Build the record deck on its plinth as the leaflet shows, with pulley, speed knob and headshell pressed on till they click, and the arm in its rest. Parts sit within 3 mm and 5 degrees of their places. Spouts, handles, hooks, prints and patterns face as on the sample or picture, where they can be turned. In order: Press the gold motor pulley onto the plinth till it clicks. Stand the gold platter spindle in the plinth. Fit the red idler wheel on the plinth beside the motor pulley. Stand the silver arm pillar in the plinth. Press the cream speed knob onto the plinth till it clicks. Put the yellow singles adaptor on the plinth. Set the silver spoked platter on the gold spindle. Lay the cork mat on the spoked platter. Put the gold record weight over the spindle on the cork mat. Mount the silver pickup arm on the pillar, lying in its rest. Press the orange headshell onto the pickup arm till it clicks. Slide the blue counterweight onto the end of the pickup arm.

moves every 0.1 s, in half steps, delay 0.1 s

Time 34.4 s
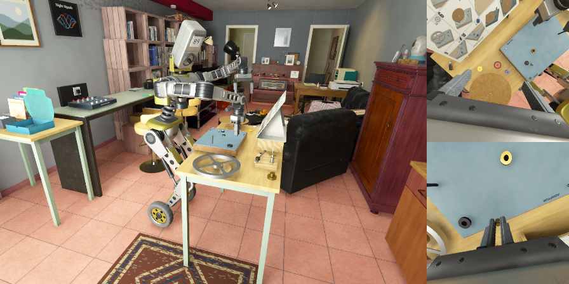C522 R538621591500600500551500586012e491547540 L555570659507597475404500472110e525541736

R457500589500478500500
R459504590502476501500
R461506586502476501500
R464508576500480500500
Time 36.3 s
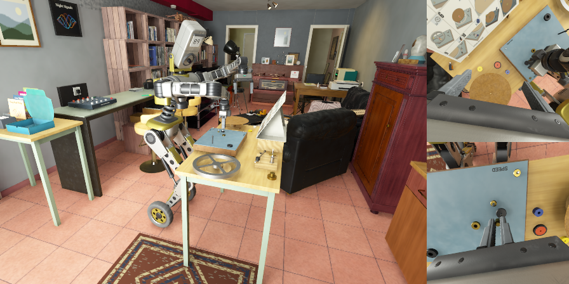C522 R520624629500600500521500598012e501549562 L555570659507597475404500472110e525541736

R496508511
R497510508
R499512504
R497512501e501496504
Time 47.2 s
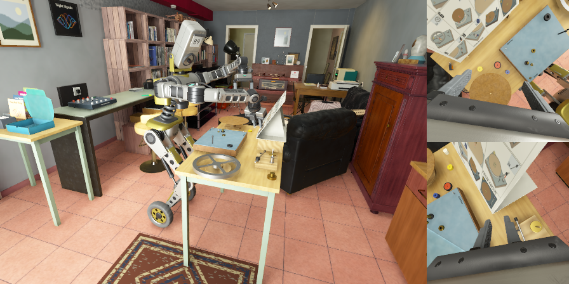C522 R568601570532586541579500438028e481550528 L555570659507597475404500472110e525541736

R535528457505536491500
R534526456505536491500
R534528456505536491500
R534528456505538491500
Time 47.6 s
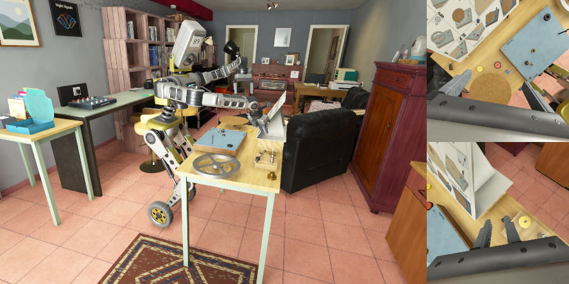C522 R576607561546582534559500419028e480553527 L555570659507597475404500472110e525541736

R534526456505538491500
R532526456503536491500
R528524461503532492500
R524520466503526492500e508498509
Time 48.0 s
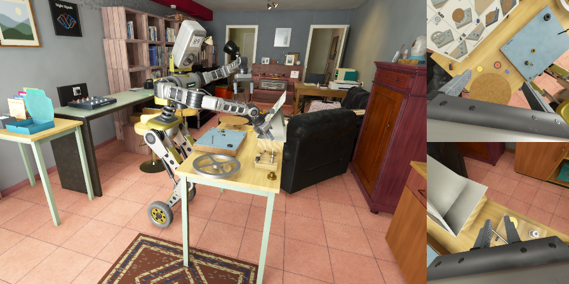C522 R583613551560577522534500406028e480556527 L555570659507597475404500472110e525541736

R519514475502518494500e508496509
R511510485499512496500e506498506
R504506493e502504501
R501498498500502500500
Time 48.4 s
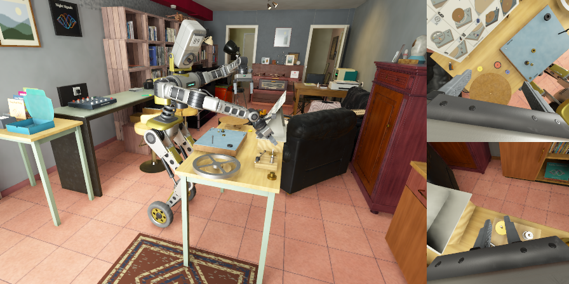C522 R587617546565574514520500402028e482556529 L555570659507597475404500472110e525540736

hold
hold
R500502500
hold
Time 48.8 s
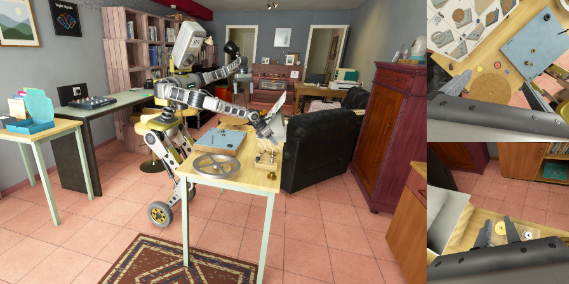C522 R587617545566574513519500402028e482556529 L555569659507597475404500472110e526541736

hold
hold
R500504500
R500512500
R502522501
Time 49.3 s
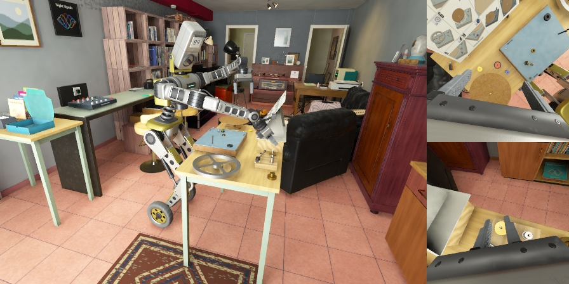C522 R587617545565574513519500402028e482556529 L555570659507597475404500472110e526541736

R502528501
R502534501
R501536498498500499500
R500532500
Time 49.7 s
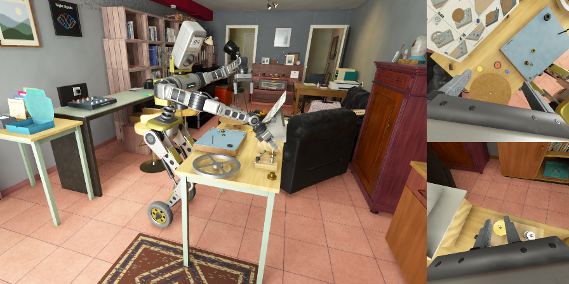C522 R587623545565574513519500402028e483560530 L555570659507597475404500472110e526541736

R500524500
R500516500
R500508500
hold
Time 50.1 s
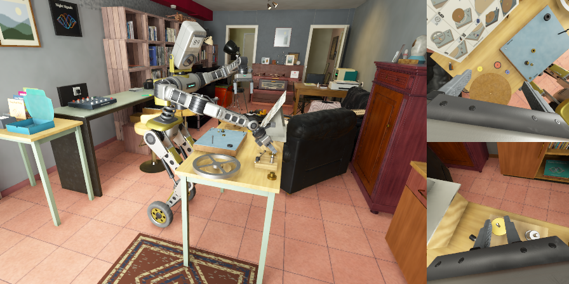C522 R587628545566574512519499402028e484563532 L555570659507597475404500472110e526541736

hold
R500500500500500500472
hold
hold
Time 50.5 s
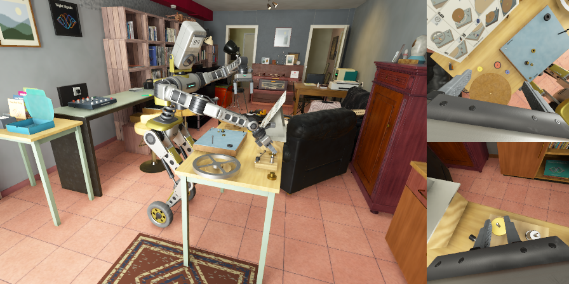C522 R587629545566574512519499402026e484563532 L555570659507597475404500472110e526541736

hold
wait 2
R500496500
R500488500
R500478500
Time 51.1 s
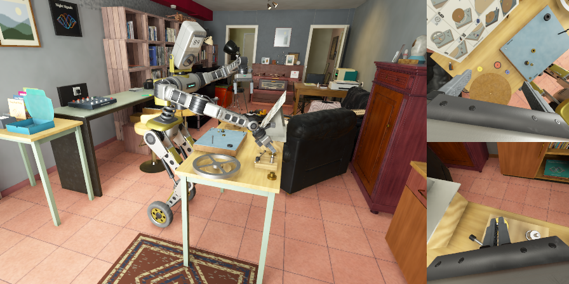C522 R587628545566574512519500402005e484563532 L555570659507597475404500472110e526541736

R500470500
R497462501
R491458508
R480456516
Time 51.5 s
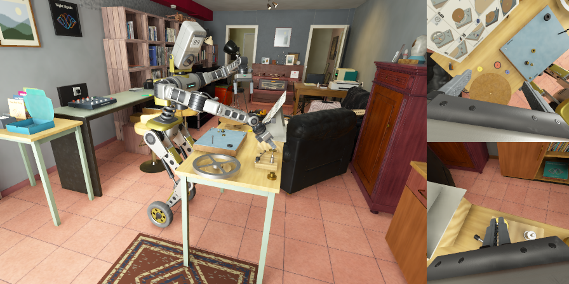C522 R587621546566574512519499402005e483559530 L555570659507597475404500472110e526541736

R465460528
R448466542
R436472552
R430478559502500501500
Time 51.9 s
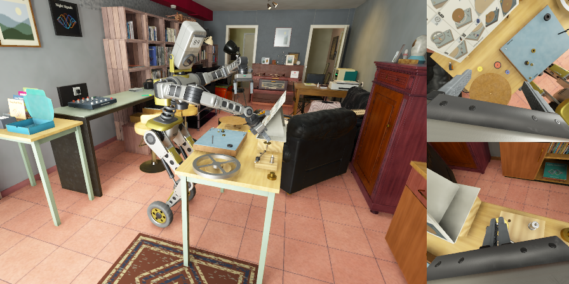C522 R578613553566574512519499402005e478550525 L555570659507597475404500472110e526541736

R427482562e470468482
R425488561
R425492561
R425494561
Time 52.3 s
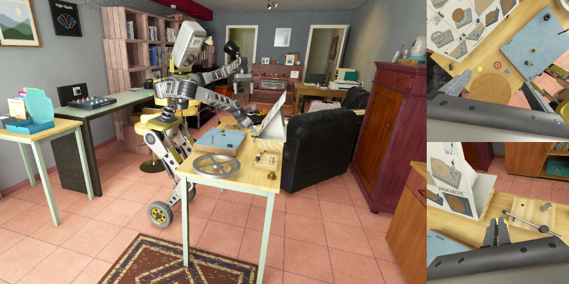C522 R562610566566574512519500402005e471543521 L555570659507597475404500472110e526541736

R427496562e486502491
R427500562e492506493
R427502560e500512500 L500500500
R428508558e506512502
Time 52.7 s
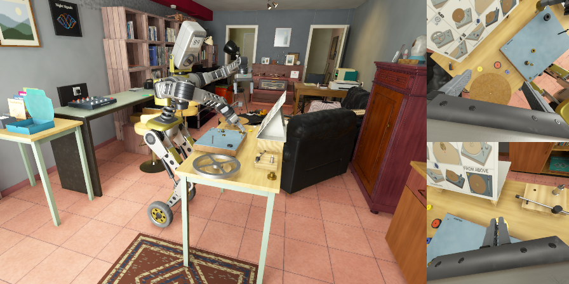C522 R545609579566574513519500402005e468544518 L555569659507597475404500472110e526541736

R430512559e511518504
R436512552e518520510
R448512542e518518510
R463510530e514518509
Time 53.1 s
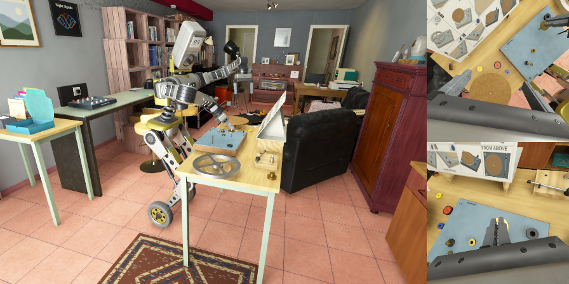C522 R531611591566574513519500402005e470548519 L555569659507597475404500472110e526541736

R476508521e512514508
R487504513e509502505
R494502506
hold
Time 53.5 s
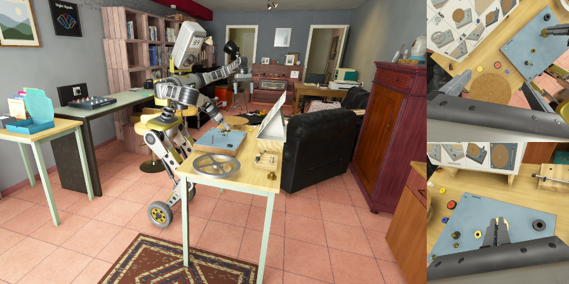C522 R526613595566574513519500402005e473550521 L555569659507597475404500472110e526541736

hold
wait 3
R499500504
R496500511
R494500523
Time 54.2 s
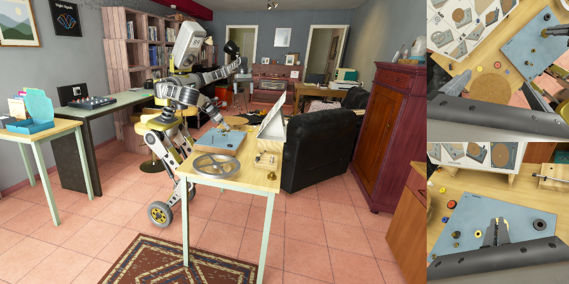C522 R526613595566574513519500402005e473551521 L555570659507597475404500472110e526541736

R493502534
R492502544
R490502549
R490502547503502499500
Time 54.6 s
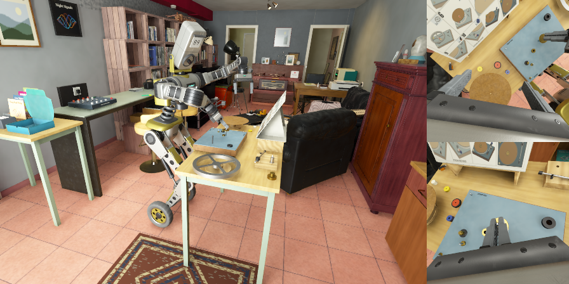C522 R525613602566574513519500402005e479553526 L555570659507597475404500472110e526541736

R492502542e535508539
R494504532500500500500e527504528
R495504521e516508520
R496506513e509508510
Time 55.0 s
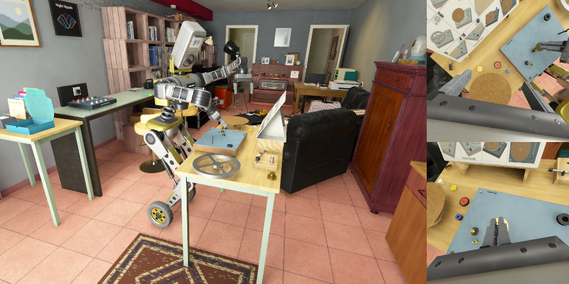C522 R523614611566574513518500402005e487555534 L555570659507597475404500472110e526541736

R499508508e506504506
R499512504
R500514500
R500520500
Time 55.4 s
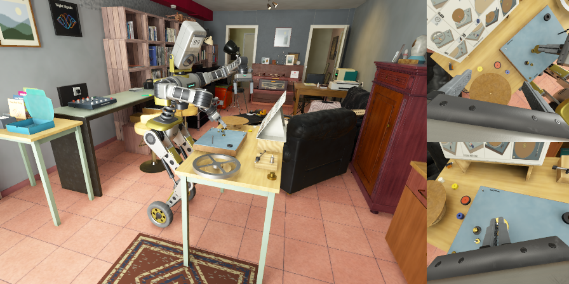C522 R522616613566574513519500402005e488557536 L555570659507597475404500472110e526541736

R500524500
R500526500
R500526500
R500520500
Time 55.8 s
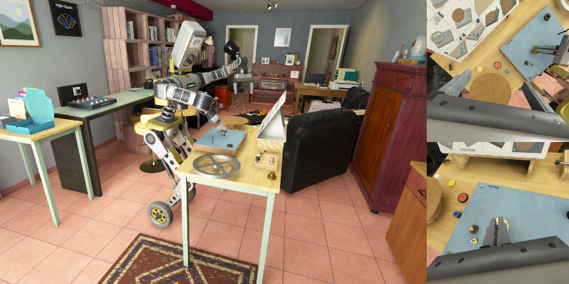C522 R522621613566574513518500402005e488561537 L555570659507597475404500472110e525541736

R500516500
R500510500
R500504500
hold
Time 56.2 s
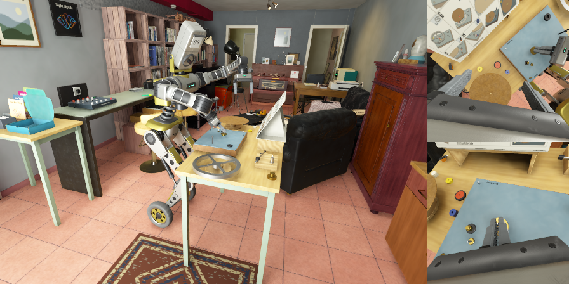C522 R522625613566574513519500402005e488564537 L555570659507597475404500472110e525541736

hold
hold
R500500500500500500513 L500510500502496501460
R500498500 L499524497504492501460
R500492500 L499544496506486502478
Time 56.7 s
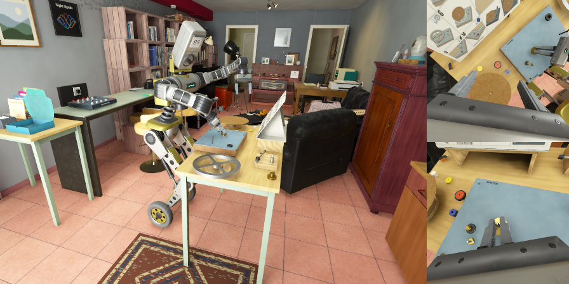C522 R522625613566574513519500402018e488564537 L555571659508597476405500470074e526541736

R500482500e503482499 L500562494508480503500
R501468498e502470494 L498580493511474506500
R502456494 L496594492511470506500
R506448481498500506500 L496600492511470506500
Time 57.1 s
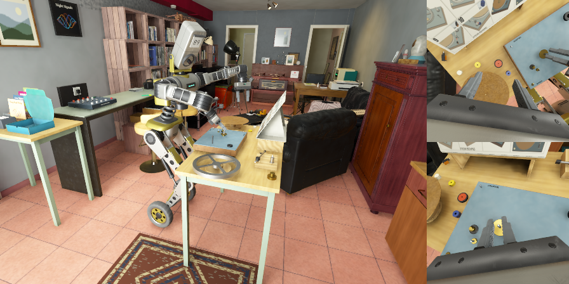C522 R522620613566574513519500402018e488560537 L555586658508598484411500455067e527543735

R510444465499500510500 L496600492511470506500
R515446444497500514500 L499600491510470508500e523514474
R514452427496500518500 L499600491510472508500
R508454418495500521500e432436450 L498600493508476507500
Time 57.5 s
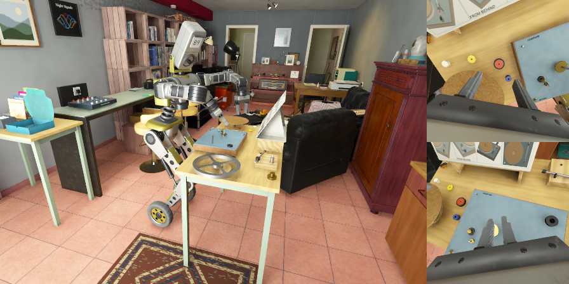C522 R525608603560580511519500402018e482549529 L554608656505600493423500436067e532548730

R501452414496500524500 L496598494506478506500
R489452414496500524500 L496588494506482506500
R478454415497500522500 L497574495505486504500
R467454415494500523500 L499552497502490501500
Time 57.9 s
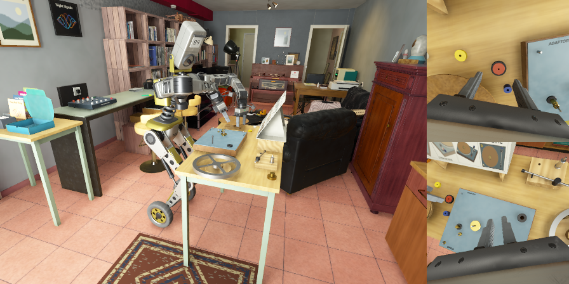C522 R524598585545589509519500402018e466538519 L553629654500600499434500425067e537553723

R460454419494500523500 L500532500500494500500
R450456422496500524500 L500516500
R443458424496500524500e430490483
R436460428494500523500e433492486
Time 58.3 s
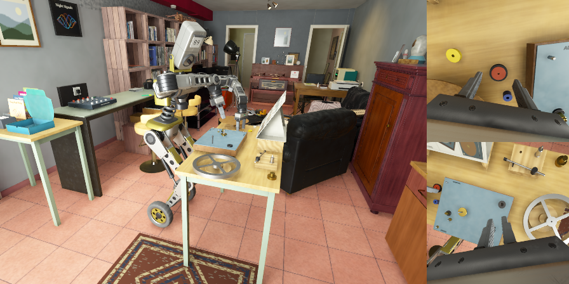C522 R515587567530595506518501402018e450535512 L553635654500600500437500422067e538557721

R430462432494500523500e438498490
R425462435494500525500e438502490
R422464438494500525500e445506494
R427468448495500521500e451508496
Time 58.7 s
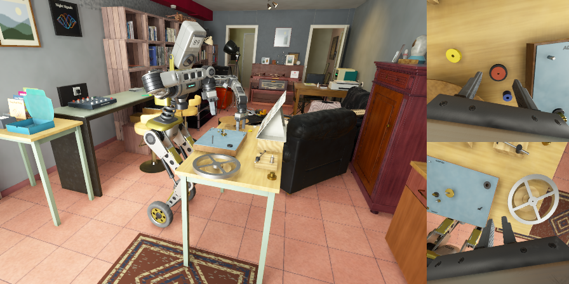C522 R499579552513599503519501402018e435534510 L553635654500600500437500422067e538557721

R437474456496500520500e461508497
R454482468495500515500e475502500
R471490480497500509500e485500501
R486496491e494502500
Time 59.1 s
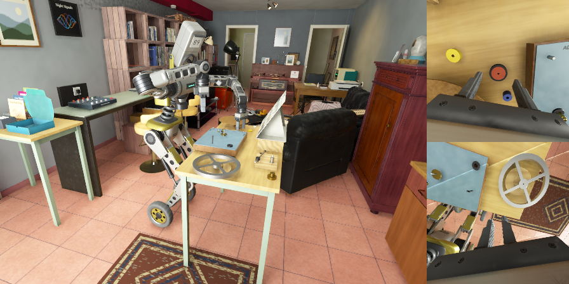C522 R487573544502600501519500402018e426536509 L553635654500600500437500422067e538557721

hold
hold
hold
hold
L501504498
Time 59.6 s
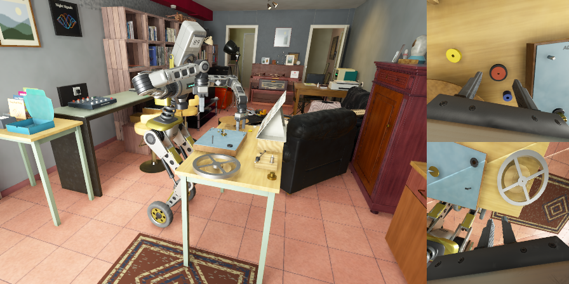C522 R486573543500600500519500402018e425536509 L553635654500600500437500422067e538557721

L501512498
L503520499501500503500
L503526499
L501528498
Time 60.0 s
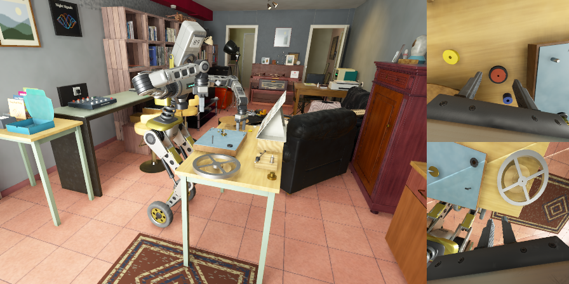C522 R486573543500600500519500402018e425536509 L554638654499600500437500422067e539558720

L501526498
L501518498
L501508498
L500504500
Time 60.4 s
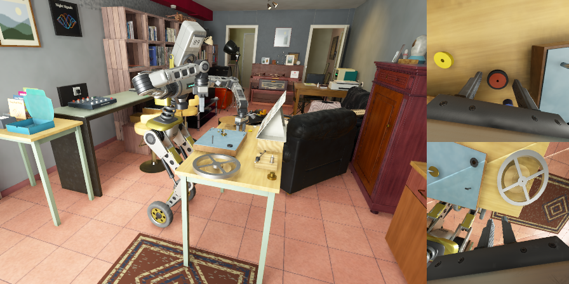C522 R486573543500600500519500402018e425536509 L554643653499600500437500422067e539560718

hold
hold
L500500500500500500465
hold
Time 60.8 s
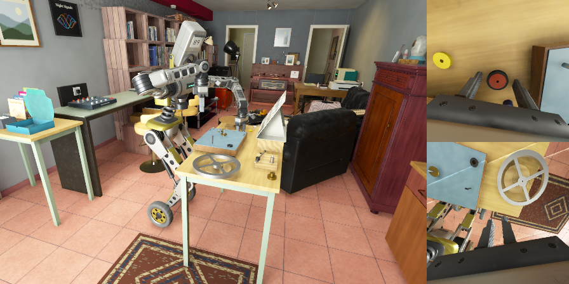C522 R486573543500600500519500402018e425536509 L554643653499600500437500422067e540560718

hold
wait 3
L500492500
L500484500
L496470499500498500500
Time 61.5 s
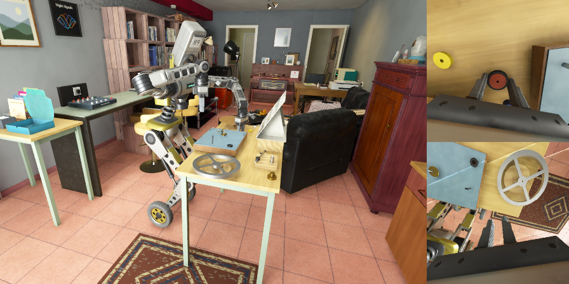C522 R486573543500600500519500402018e425536509 L554643653499600500437500422043e539560718

L491456495
L484442492500494500500
L473434487500490500500e501470504
L459432478500486500500
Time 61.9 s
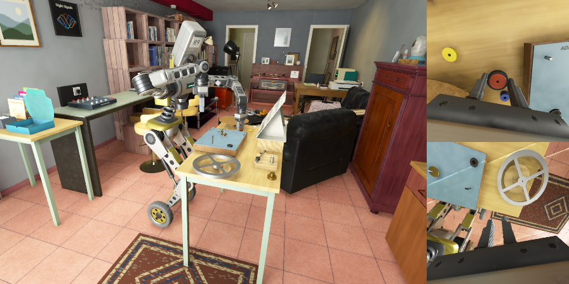C522 R486573543500600500519500402018e425536509 L552633653499600500439500421043e539557720

L444438471500484500500
L433450467500480500500
L425462464500478500500
L422474461500476500500
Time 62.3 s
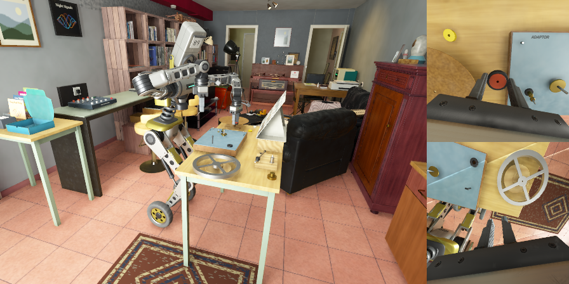C522 R486573544500600500519500402018e425537509 L540620647500600500449500414043e540552718

L419484458500476500500
L421496459500474500500
L422506461500474500500
L431510466500478500500
